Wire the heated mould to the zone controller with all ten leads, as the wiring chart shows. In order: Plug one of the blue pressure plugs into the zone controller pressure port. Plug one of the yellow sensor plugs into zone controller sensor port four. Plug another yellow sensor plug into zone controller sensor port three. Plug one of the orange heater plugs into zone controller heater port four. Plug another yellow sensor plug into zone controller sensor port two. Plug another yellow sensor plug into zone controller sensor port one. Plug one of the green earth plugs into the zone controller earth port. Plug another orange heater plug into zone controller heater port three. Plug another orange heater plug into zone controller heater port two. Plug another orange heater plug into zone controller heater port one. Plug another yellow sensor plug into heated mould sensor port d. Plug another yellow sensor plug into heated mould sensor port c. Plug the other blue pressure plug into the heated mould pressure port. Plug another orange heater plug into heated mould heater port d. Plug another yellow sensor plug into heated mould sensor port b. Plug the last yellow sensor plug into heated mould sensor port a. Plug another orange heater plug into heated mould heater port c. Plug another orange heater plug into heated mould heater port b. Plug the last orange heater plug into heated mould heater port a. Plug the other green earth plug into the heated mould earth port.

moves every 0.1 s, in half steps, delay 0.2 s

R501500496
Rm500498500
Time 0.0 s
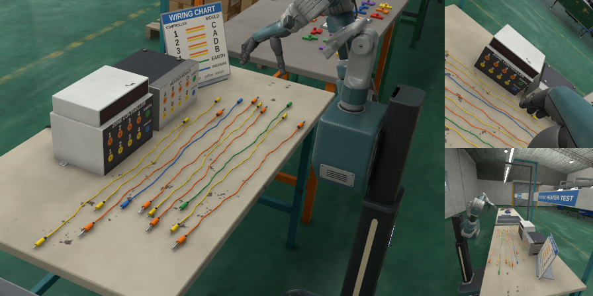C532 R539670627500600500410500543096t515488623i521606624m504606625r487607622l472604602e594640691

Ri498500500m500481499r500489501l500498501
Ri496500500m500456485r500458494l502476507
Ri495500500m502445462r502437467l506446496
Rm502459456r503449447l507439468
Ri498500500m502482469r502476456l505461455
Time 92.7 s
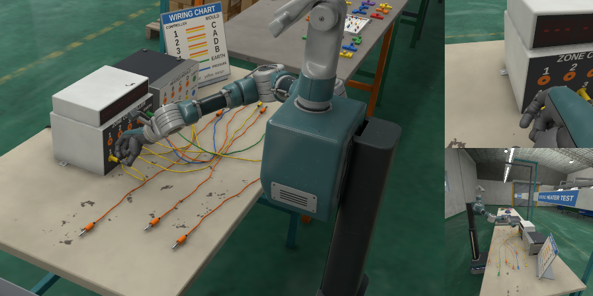C532 R438752612463587467441505581013t517527606i517567608m506543574r490541566l479539559e544692641

R471544391507452501500e445520465
R473550407506458502500e450520463
R478552425503468503500e457520464
R487544451501484501500
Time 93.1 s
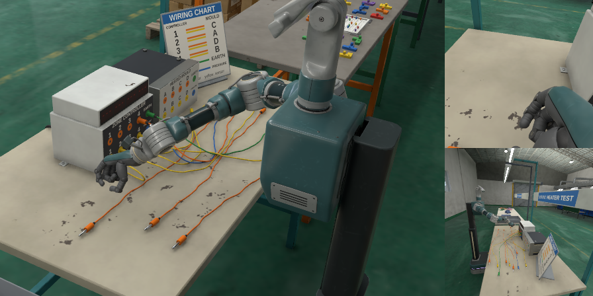C532 R432761588475589461416501555013t517527606i517567608m506543574r490541566l478539560e533697634

R493528475
R498514490500500500500
hold
hold
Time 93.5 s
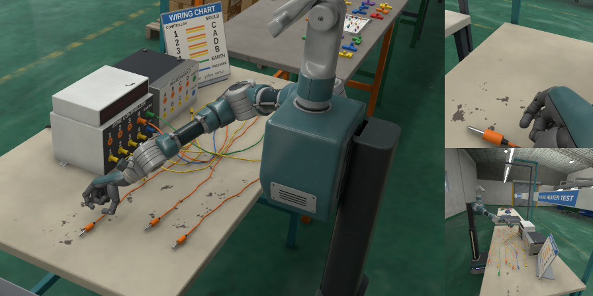C532 R429769579479589460411500545013t517527606i517567608m506543574r490541566l478539560e529700629

hold
R491510486
R482520476
R478530470500498500500
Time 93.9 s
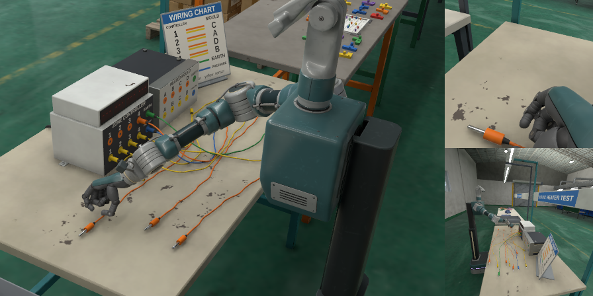C532 R429770579479589459411500545013t517527606i517567608m506543574r490541566l478539560e528701628

R480534471
R488530481
R494520489
R500510494
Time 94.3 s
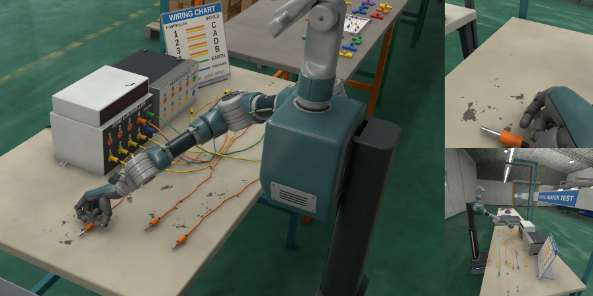C532 R424777573480589459410500544013t517527606i517567608m506543574r490541566l478539560e524705622

R501504496
hold
hold
Rt500503500i500497500
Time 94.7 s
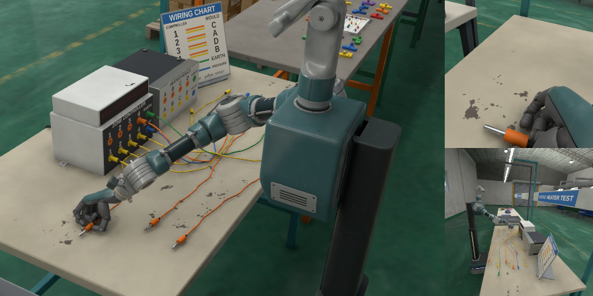C532 R424779573480589459410500545013t517527606i517567608m506543574r490541566l478539560e524707621

Rt500505500i501495500
hold
Ri501495500
Ri500495500
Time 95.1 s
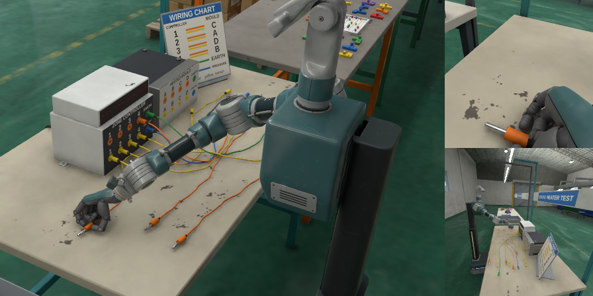C532 R424779573480589459410500545007t518531606i518563608m506543574r490541566l478539560e524707621

Ri500495500
Rt500500499i500498499
Rt501506497i501494496m500500498r500500497l500500498
Rt501511494i502490493m500500497l501500497
